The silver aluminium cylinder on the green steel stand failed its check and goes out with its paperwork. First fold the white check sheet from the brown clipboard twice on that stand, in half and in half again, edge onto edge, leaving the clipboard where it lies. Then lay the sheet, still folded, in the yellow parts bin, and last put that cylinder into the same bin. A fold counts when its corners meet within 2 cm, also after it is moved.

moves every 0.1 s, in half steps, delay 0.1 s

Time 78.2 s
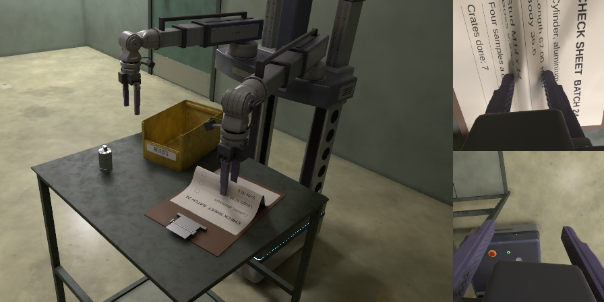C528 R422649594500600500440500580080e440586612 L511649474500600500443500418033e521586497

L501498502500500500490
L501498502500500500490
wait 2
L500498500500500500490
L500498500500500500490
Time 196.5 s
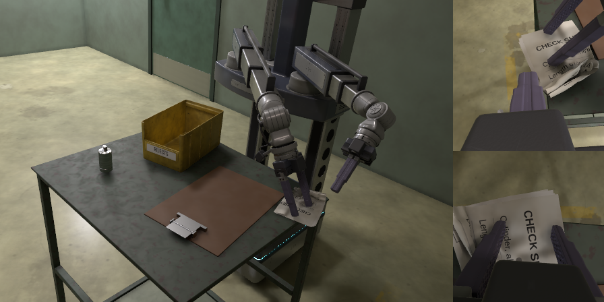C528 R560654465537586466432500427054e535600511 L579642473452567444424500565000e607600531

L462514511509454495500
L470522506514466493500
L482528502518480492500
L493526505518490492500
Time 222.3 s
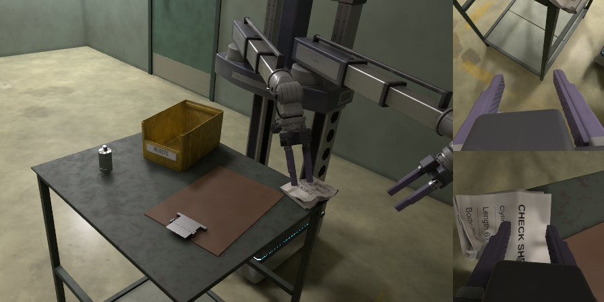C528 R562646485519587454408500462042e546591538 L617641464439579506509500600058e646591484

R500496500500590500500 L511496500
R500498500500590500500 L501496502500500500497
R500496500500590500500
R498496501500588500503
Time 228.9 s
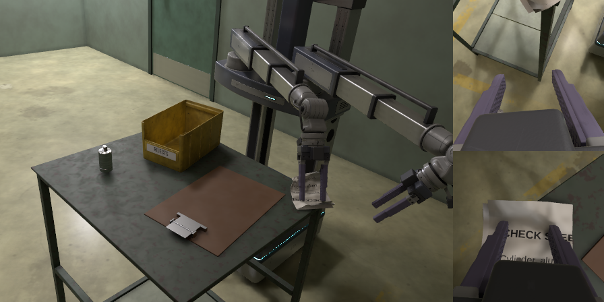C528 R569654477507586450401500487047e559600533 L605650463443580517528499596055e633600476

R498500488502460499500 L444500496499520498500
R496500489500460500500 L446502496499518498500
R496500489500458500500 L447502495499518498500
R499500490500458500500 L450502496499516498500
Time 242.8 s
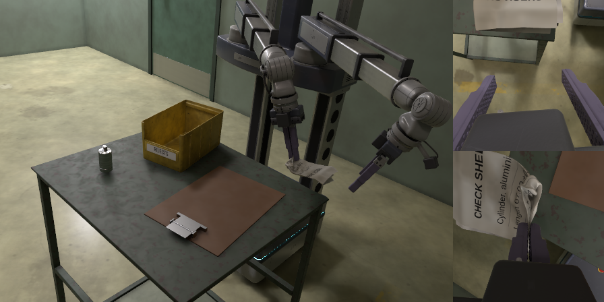C528 R555629490529595486414532540002e535571524 L589627463465591523555500584078e608571474

R499438503e500454500 L499440503e504454499
R499440503e500454500 L499440503e502454499
R499442503e500454500 L501442502e502454499
R498440501e500454500 L500440500e504454499
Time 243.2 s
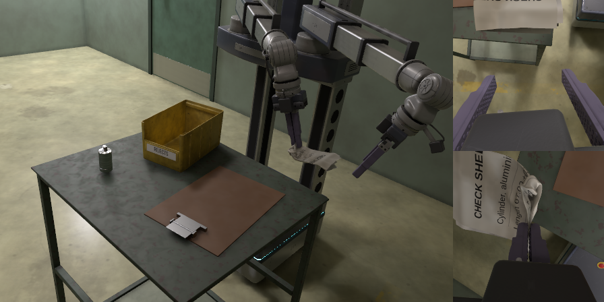C528 R555619490529595486414532540002e535561524 L589617463465591523555500584078e608561474

R501442502e502454499 L498444501e502454499
R501450502e505454496 L499452503e497454503
R499464503e507466495 L499464503e495466504
R498482501e503484497 Le500484500
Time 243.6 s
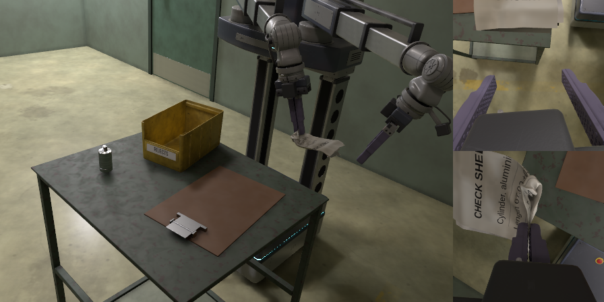C528 R555610490528595487414531541002e535551524 L589607463466591522555500584078e607551474

L498494501
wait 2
R499496503
hold
R497496503
R480496509500510500500
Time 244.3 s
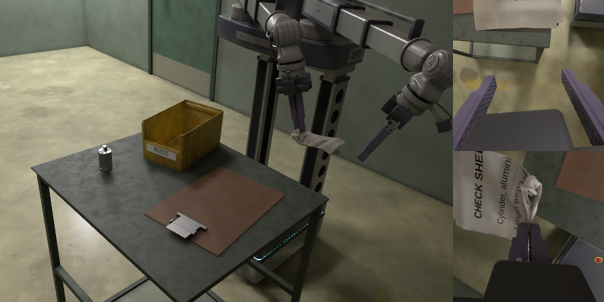C528 R555609490528595487414531541002e535549524 L589607463466592522555500584078e607549474

R455496518500522500500
R425496528500538500500
R405498537501550502500
R393498544501556504500
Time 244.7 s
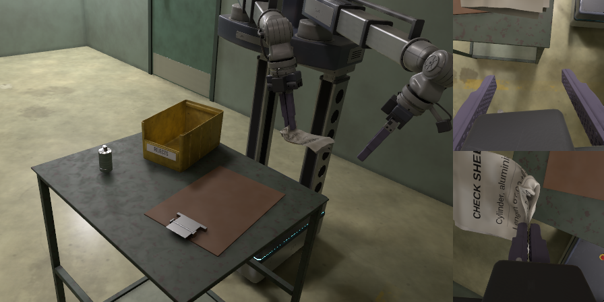C528 R546609493526595483421531553002e529549529 L589607463466591522555500584078e607549474

R390498549503558503500
R394498554503556501500
R393500559503558501500
R398500565503558501500
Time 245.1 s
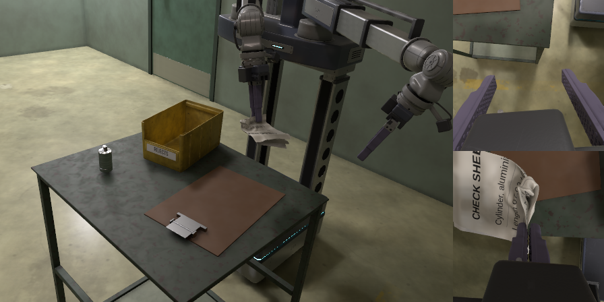C528 R524609503516596476448529580002e515549543 L589606463466592522555500584078e607549474

R401500569503558501500
R405500574503556501500
R409500579503556501500
R413500584503558501500
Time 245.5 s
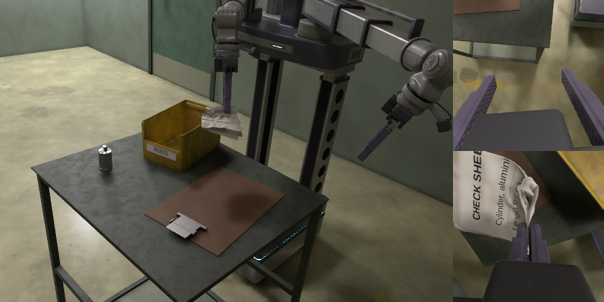C528 R504609516505596474484527595002e504549558 L589606463466592522555500584078e607549474

R416500587503556501500
R429500576503548501500
R445500562502538499500
R470500536502524499500
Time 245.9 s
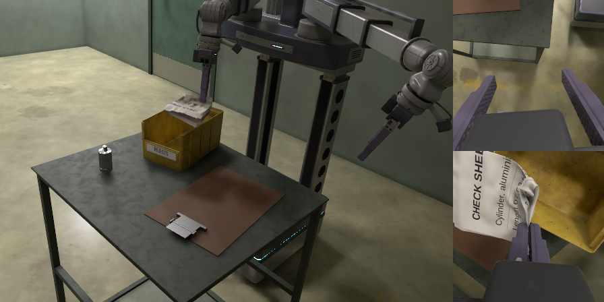C528 R487609533494597475522525594002e496549573 L589606463466592522555500584078e607549474

R486500515
hold
hold
hold
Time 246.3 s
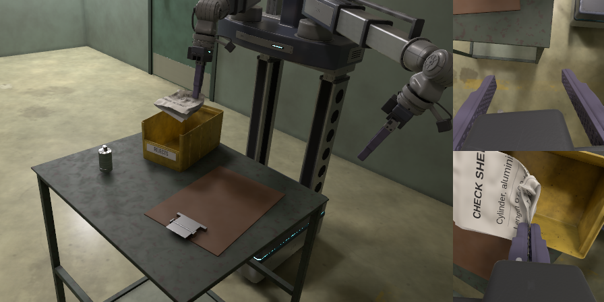C528 R483610538492597477532524592002e494549577 L589606463466592522555500584078e607549474

R499502503508500497500
R498506505515498495500
R494506506519498493500
R494504508517498494500
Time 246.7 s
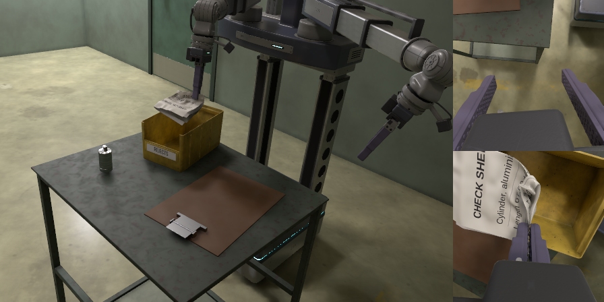C528 R483611538494599484531517593002e493549574 L589606463466592522555500584078e607549474

R496502506511500496500
hold
hold
hold
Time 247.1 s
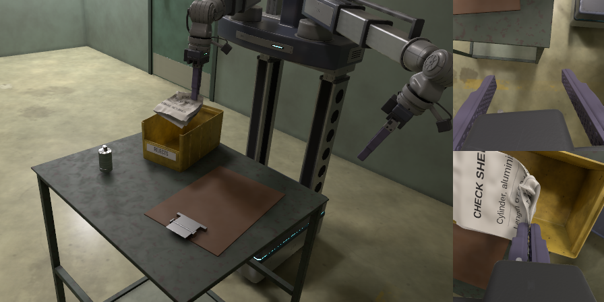C528 R482611539497599490532510594002e490549569 L589606463466592522555500584078e607549474

R499502503 L499500503
R499510503e501512502 L499510503e501512502
R499522503e501526502 L499522503e501526502
R499536503e500536500 L499534503e501536502
R498548501e500544500 L498546501e499544503
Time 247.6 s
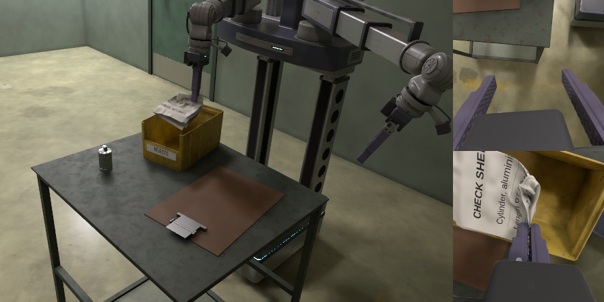C528 R482614539497599490532510594002e491551569 L589609463467592522555500584078e607551474

R498558501e499548498 L498558501e495548504
R499558503e499546498 L499556503e495546504
R499558503e500546500 L499554503e497546503
R499556503e501546502 L499552503e500546500
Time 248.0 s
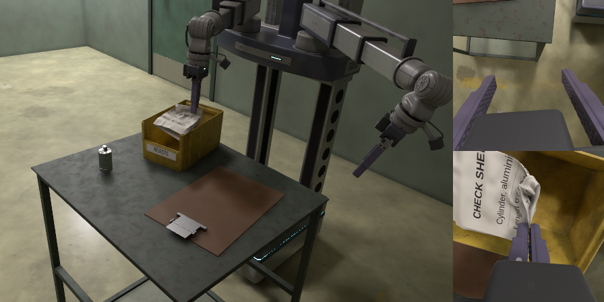C528 R482623539497600491532510594002e490561569 L589619463468592522555500584078e606561475

R498558501e500546500 L498554501e500546500
R498556501e501546502 L498552501e500546500
R501556502e501546502 L501552502e500546500
R501556502e501546502 L501552502e501546502
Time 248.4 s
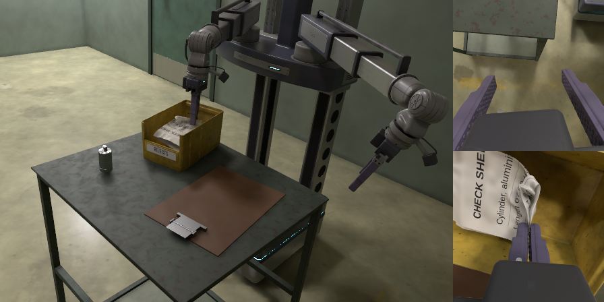C528 R482633539497600491532510594002e490571569 L589629463468592521555500584078e606571475

R499556503e501546502 L499552503e501546502
R498556501e500546500 L498552501e499546503
R499554503e500546500 L498550501e500546500
R499548503e501546504 L499544503e504546499
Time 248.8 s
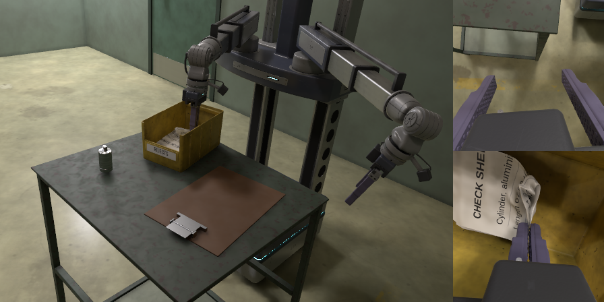C528 R482643539497600491532510594002e490581569 L589639463468592522555500584078e606581475

R499536503e501538504 L499532503e506538498
R498518501e501520502 Le504520499
Re501504502 L499500503
hold
